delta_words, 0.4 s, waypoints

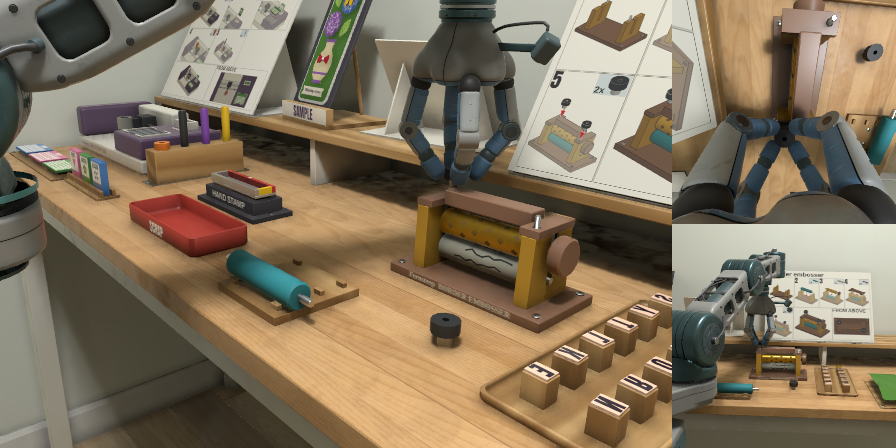R 141 157 683, 0 100 0, -100 0 3, 24, tips 0 -21 157, 22 0 157, 0 22 156, -20 0 157. Base. Camera 280, 0 32 95, 100 -1 0

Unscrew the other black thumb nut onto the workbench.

R left 1 up 1 cw 48 open 6t500497500i503500500m500503500r496500500 B500500500
